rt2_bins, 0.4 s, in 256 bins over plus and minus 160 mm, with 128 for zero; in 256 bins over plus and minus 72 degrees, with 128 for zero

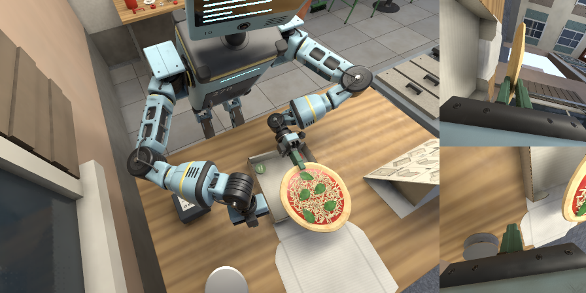R 631 -187 143, 31 16 -94, 16 96 22, 0. L 536 67 144, 99 -14 -6, 6 -1 100, 13. Base. Camera 707 -315 835, -48 19 -86, 43 90 -4

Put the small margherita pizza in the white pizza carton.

0 128 128 128 128 128 128 254 73 128 113 128 128 127 233 128 128 128
